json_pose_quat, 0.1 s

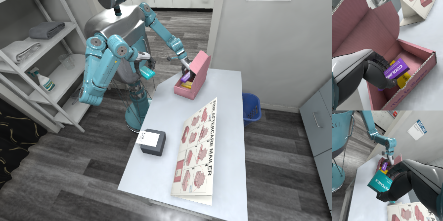R 373 -233 309, 0 0 -100, 32 95 0, 53, tips 15 10 124, 21 78 125, 4 79 125. L 497 51 86, 0 0 -100, -98 19 0, 35, tips 16 -19 124, 21 -69 126, 4 -69 126. Base. Camera 812 -730 833, -34 49 -81, 88 48 -8
{"right": {"position": [0.373, -0.233, 0.309], "rotation": [0.002, 0.165, 0.986, -0.002], "gripper": 0.053, "thumb": [0.015, 0.010, 0.124], "index": [0.021, 0.078, 0.125], "middle": [0.004, 0.079, 0.125]}, "left": {"position": [0.497, 0.051, 0.086], "rotation": [0.001, 0.635, -0.773, 0.002], "gripper": 0.035, "thumb": [0.016, -0.019, 0.124], "index": [0.021, -0.069, 0.126], "middle": [0.004, -0.069, 0.126]}, "base": [0.000, 0.000, 0.000]}

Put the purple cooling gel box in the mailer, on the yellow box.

{"right": {"position": [0.373, -0.233, 0.310], "gripper": 0.038, "thumb": [0.014, 0.023, 0.123], "index": [0.021, 0.069, 0.124], "middle": [0.004, 0.074, 0.124]}, "left": {"position": [0.498, 0.052, 0.049], "rotation": [0.000, 0.635, -0.773, 0.003], "gripper": 0.021, "thumb": [0.017, -0.032, 0.122], "index": [0.021, -0.061, 0.124], "middle": [0.004, -0.066, 0.125]}}
